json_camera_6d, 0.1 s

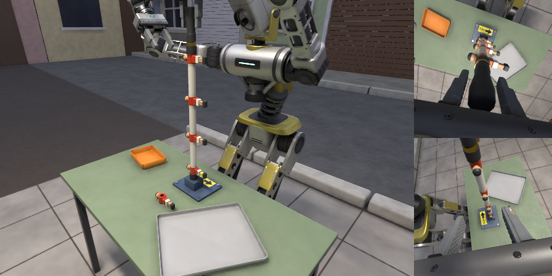R -156 -331 894, 49 85 -17, -71 28 -64, 60. L -48 -347 766, -1 91 41, 75 28 -60, 46. Base. Camera 1224, 1 -91 -41
{"right": {"position": [-0.156, -0.331, 0.894], "rotation": [0.502, -0.438, -0.746, -0.712, 0.280, -0.644], "gripper": 0.060}, "left": {"position": [-0.048, -0.347, 0.766], "rotation": [0.656, -0.306, 0.690, 0.754, 0.277, -0.595], "gripper": 0.046}, "base": [0.000, 0.000, 0.000]}

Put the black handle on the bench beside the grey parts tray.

{"right": {"position": [-0.156, -0.331, 0.895], "rotation": [0.502, -0.438, -0.746, -0.712, 0.281, -0.644], "gripper": 0.060}, "left": {"position": [-0.048, -0.348, 0.766], "rotation": [0.927, -0.148, 0.344, 0.374, 0.387, -0.843], "gripper": 0.046}, "base": [0.000, 0.000, 0.000]}
